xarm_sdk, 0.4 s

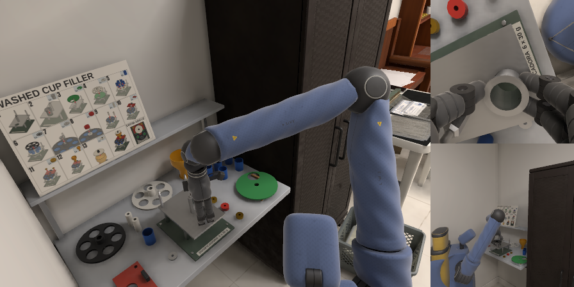R 466 160 122, 10 2 -99, -99 -3 -11, 36, tips 0 -29 176, 15 28 177, -15 30 178. Base. Camera -241 216 838, 83 -15 -54, -24 -97 -10
arm.set_servo_cartesian([466.0, 159.7, 121.9, -174.0, 0.9, -88.3])
arm.set_gripper_position(201)
arm.move_thumb(0.0, -29.5, 175.7)
arm.move_index(15.2, 27.9, 177.4)
arm.move_middle(-15.2, 30.0, 177.5)
base.move(0.0, 0.0, 0.0)

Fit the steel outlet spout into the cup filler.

arm.set_servo_cartesian([465.7, 159.4, 112.4, -174.0, 0.9, -88.3])
arm.set_gripper_position(117)
arm.move_thumb(0.0, -12.7, 170.4)
arm.move_index(15.2, 15.5, 174.2)
arm.move_middle(-15.2, 14.7, 173.5)
